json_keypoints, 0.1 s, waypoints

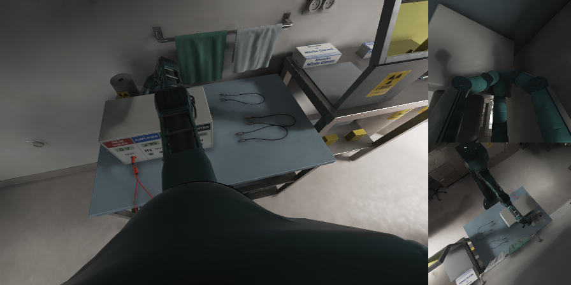R 709 174 103, -12 64 -76, -97 9 23, 1, tips 0 -10 153, 9 5 153, -4 3 151. Base. Camera 91 -22 663, 50 -11 -86, -22 -98 -1
{"arm": {"points": [724.1, 96.8, 193.3, 719.3, 172.9, 100.1, 699.2, 174.7, 104.9], "thumb": [0.0, -9.9, 153.2], "index": [9.5, 5.5, 153.0], "middle": [-4.5, 2.6, 151.1]}, "base": [0.0, 0.0, 0.000]}

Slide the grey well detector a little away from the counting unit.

{"arm": {"points": [725.5, 104.1, 195.3, 727.7, 181.1, 101.7, 695.3, 184.0, 109.4], "thumb": [0.0, -8.2, 152.5], "index": [7.7, 4.0, 152.1], "middle": [-25.4, 14.5, 159.1]}}
